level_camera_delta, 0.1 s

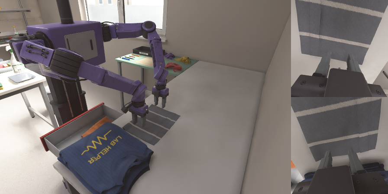R -33 573 695, 2 100 -1, 82 -2 -58, 44. L 96 573 883, 2 100 -1, -81 2 58, 44. Base. Camera 1416, 0 50 86, 100 0 0

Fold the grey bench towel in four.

R462505514500500500498 L474505533500500500498
